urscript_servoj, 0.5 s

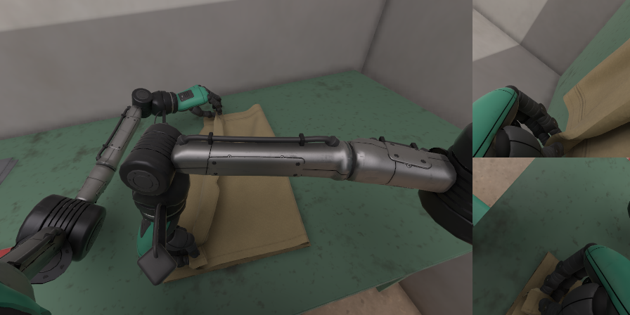R joints 98 -7 -89 97 89 -81 -18, 288 172 831, 21 -36 -91, -48 77 -42, 0, tips 16 42 123, 22 57 125, 5 57 125, -13 51 122, -28 53 110. L joints 51 33 -8 65 92 -58 -77, 711 290 837, 53 -30 -79, -45 70 -56, 0, tips 15 -41 123, 21 -56 125, 4 -56 126, -12 -51 122, -28 -53 109. Torso joints 160. Base. Head 18 32. Camera 187 28 1203, 66 26 -70, 30 -95 -7
servoj([1.7093, -0.1239, -1.5553, 1.7000, 1.5504, -1.4074, -0.3075]) # right
rq_move(255) # right
set_thumb([0.016, 0.042, 0.123]) # right
set_index([0.022, 0.057, 0.125]) # right
set_middle([0.005, 0.057, 0.125]) # right
set_ring([-0.013, 0.051, 0.122]) # right
set_little([-0.028, 0.053, 0.110]) # right
servoj([0.8940, 0.5767, -0.1444, 1.1394, 1.6116, -1.0150, -1.3431]) # left
rq_move(254) # left
set_thumb([0.015, -0.041, 0.123]) # left
set_index([0.021, -0.056, 0.125]) # left
set_middle([0.004, -0.056, 0.126]) # left
set_ring([-0.012, -0.051, 0.122]) # left
set_little([-0.028, -0.053, 0.109]) # left
set_torso([0.160])
set_base([0.000, 0.000, 0.0000])
set_head([0.3130, 0.5572])

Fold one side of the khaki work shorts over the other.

servoj([1.6963, -0.1057, -1.5462, 1.7127, 1.5532, -1.3916, -0.3153]) # right
rq_move(207) # right
set_thumb([0.015, 0.028, 0.124]) # right
set_index([0.021, 0.068, 0.125]) # right
set_middle([0.004, 0.068, 0.125]) # right
set_ring([-0.013, 0.068, 0.122]) # right
set_little([-0.028, 0.069, 0.110]) # right
servoj([0.9062, 0.5921, -0.1672, 1.1529, 1.5805, -1.0208, -1.3108]) # left
rq_move(202) # left
set_thumb([0.015, -0.027, 0.124]) # left
set_index([0.021, -0.069, 0.126]) # left
set_middle([0.004, -0.067, 0.125]) # left
set_ring([-0.013, -0.068, 0.122]) # left
set_little([-0.029, -0.072, 0.110]) # left
set_head([0.3114, 0.5595])
